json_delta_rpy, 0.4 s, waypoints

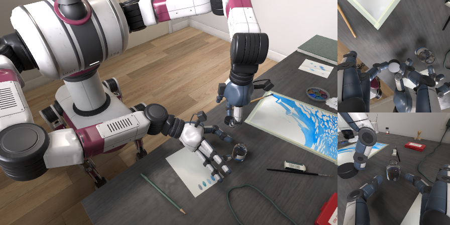R 763 154 778, 77 56 -32, 61 -79 8, 51, tips 0 -35 145, 23 100 131, 0 33 147, -23 101 131. L 715 224 820, 0 0 -100, 77 -63 0, 23, tips 0 22 144, 23 -86 142, 0 -19 146, -23 -85 142. Camera 943 -201 1296, -56 44 -70, 65 76 -4

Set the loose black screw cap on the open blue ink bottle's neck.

{"right": {"position": {"x": 21.7, "y": 16.6, "z": -8.3}, "rotation": {"roll": 2.9, "pitch": -4.3, "yaw": -0.1}, "grip": 0.41, "thumb": {"thumb_x": 0.0, "thumb_y": -0.4, "thumb_z": 0.0}, "index": {"index_x": 0.0, "index_y": 2.8, "index_z": -2.7}, "middle": {"middle_x": 0.0, "middle_y": 0.4, "middle_z": 0.1}, "ring": {"ring_x": 0.0, "ring_y": 2.3, "ring_z": -2.2}}, "left": {"position": {"x": 55.3, "y": -31.3, "z": 24.7}, "rotation": {"roll": 0.1, "pitch": 0.1, "yaw": 0.0}, "grip": 0.07, "thumb": {"thumb_x": 0.0, "thumb_y": -14.3, "thumb_z": -5.0}, "index": {"index_x": 0.0, "index_y": 6.2, "index_z": 3.0}, "middle": {"middle_x": 0.0, "middle_y": 21.4, "middle_z": -8.5}, "ring": {"ring_x": 0.0, "ring_y": 5.1, "ring_z": 2.5}}}
